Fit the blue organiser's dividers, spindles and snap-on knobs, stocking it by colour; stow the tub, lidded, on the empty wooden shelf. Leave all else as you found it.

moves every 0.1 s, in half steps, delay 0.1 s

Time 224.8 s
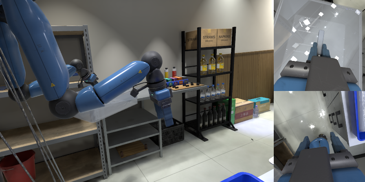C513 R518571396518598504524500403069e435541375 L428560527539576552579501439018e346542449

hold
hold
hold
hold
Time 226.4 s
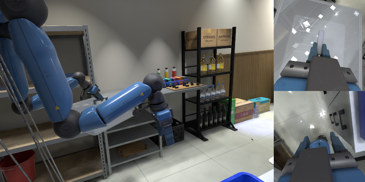C513 R519591396517598504524500403069e435558375 L428581527539576552579501439018e345559449

R501536498e500540500 L499532497e502540501
R501538498e500540500 L499534497e500540500
R498538499e500540500 L498534499e502540501
R498540499e500540500 L498536499e500540500
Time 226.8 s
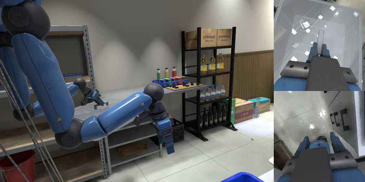C513 R519600396518598504524500403069e435567375 L428589527539576552579501439018e345568449

R498538499e500540500 L499534497e502540501
R501540498e500540500 L499536497e500540500
R501540498e500540500 L499534497e500540500
R500538500e500540500 L498534499e500540500
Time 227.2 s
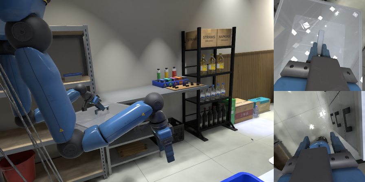C513 R519609396517598504524500403069e435576375 L428598527539576552579501439018e345577449

R498536499e500540500 L498532499e502540501
R498540499e500540500 L498536499e500540500
R499540497e500540500 L501536498e500540500
R501538498e500540500 L499534497e502540501
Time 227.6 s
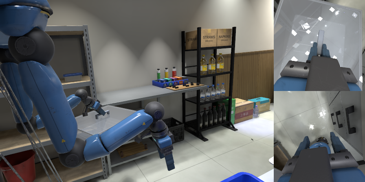C513 R519618396517598504524500403069e435585375 L428607527539576552579501439018e345586449

R500538500e500540500 L499534497e500540500
R498540499e500540500 L498536499e500540500
R498538499e500540500 L498534499e500540500
R500538500e500540500 L499534497e502540501
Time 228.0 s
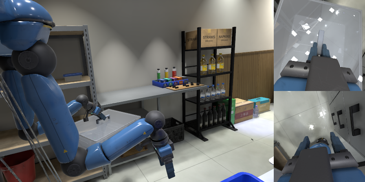C513 R519627396517598504524500403069e435594375 L428616527539576552579501439018e345595449

R500540500e500540500 L501536498e500540500
R499540497e500540500 L499536497e500540500
R499540497e500540500 L498534499e500540500
R500538500e500540500 L498534499e500540500
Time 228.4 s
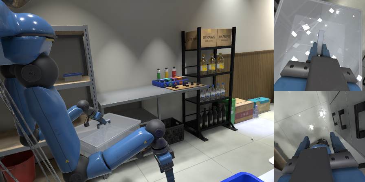C513 R519636396517598504524500403069e435603375 L428625527539576552579501439018e345604449

R500538500e500540500 L498534499e500540500
R500538500e500540500 L499536497e500540500
R498538499e500540500 L499536497e500540500
R498536499e500540500 L499532497e502540501
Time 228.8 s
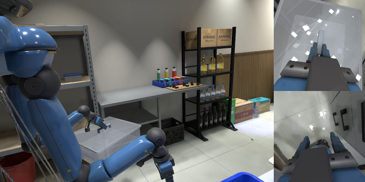C513 R519646396518598504524500403069e435614375 L428635527539576552579501439018e345615449

R499530497e504540502 L498524499e503540503
R501520498e504532502 L500514500e505532504
R500512500e502518501 L500508500e502518501
hold
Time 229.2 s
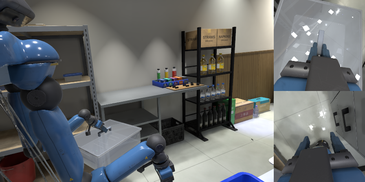C513 R519651396518598504524500403069e435620375 L428640527539576552579501439018e346621450

hold
hold
hold
L469482497500492500500
L436468496501480498500
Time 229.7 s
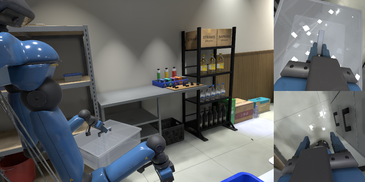C513 R519651396518598504524500403069e435621375 L428640527539576552579501439018e346622450

L409464497503462499500
L392470498503448499500
L383480496501442498500
L380490495501442498500
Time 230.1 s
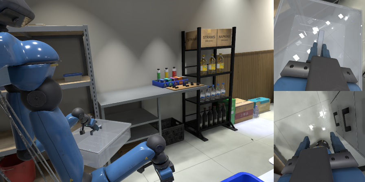C513 R519651396518598504524500403069e435621375 L406633527520576562595501469018e337621442

L378498494503442499500
L376502493503442499500
L380502490500444500500
L388502492500446500500
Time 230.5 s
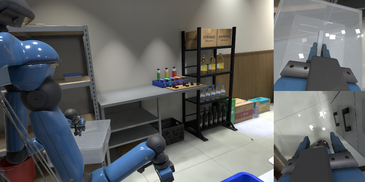C513 R519651396518598504524500403069e435621375 L383634525494575566600500509018e332620437

L405500493502460501500
L426498493502476501500
L459498493500490500500
L486496496
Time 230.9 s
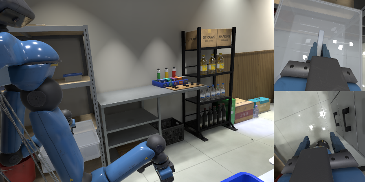C513 R519651396518598504524500403069e435621375 L362635524474575561592500539018e330618430

hold
hold
L492500518
L482502540
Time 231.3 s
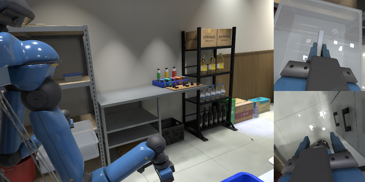C513 R519651396518598504524500403069e435621375 L360635524474575560592500540018e329618429

L476500555
L472498562
L468494578
L462494590
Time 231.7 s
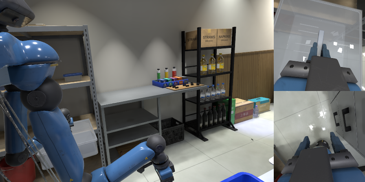C513 R519651396518598504524500403069e435621375 L354636537474576560592500540018e340621435

L460494596
L459494598
L459494598
L459492598
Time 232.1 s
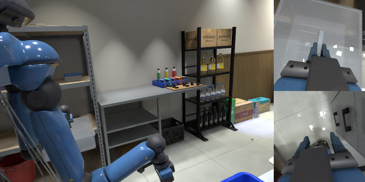C513 R519651396518598504524500403069e435621375 L346636556474576560592500540018e345622448

L460494596
L460494596
L460492596
L459492598
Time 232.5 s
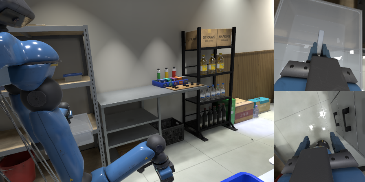C513 R519651396518598504524500403069e435621375 L337636577474575560592500540018e347620467

L459492598
L460492596
L461492597
L461492597
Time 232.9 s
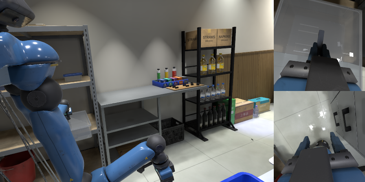C513 R519651396518598504524500403069e435621375 L326636602474575560592500540018e344612491

L461490597
L461490597
L461490592
L465490589
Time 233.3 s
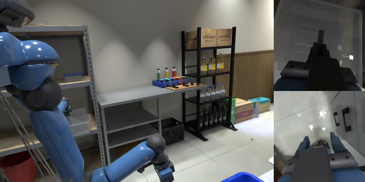C513 R519651396518598504524500403069e435621375 L318636621474575560592500540018e340602506

L470490577
L477488562
L484490541
L494488519
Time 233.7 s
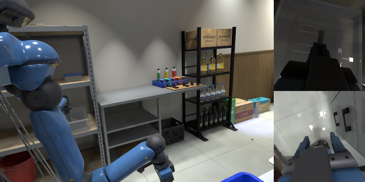C513 R518651396518598504524500403069e435621375 L310637638474575561592500540018e336583523

hold
hold
hold
hold
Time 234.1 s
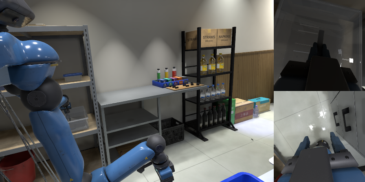C513 R518651396518598504524500403069e435621375 L309636640474575560592500540018e335578527

hold
L501490498
hold
hold
hold
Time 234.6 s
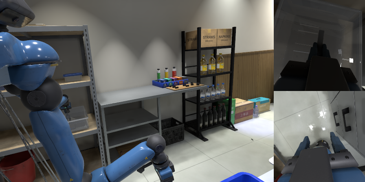C513 R518651396518598504524500403069e435621375 L309635640474575560592500540018e335578526

L501496498
L501500498
L501504498
L500504500
L501504498
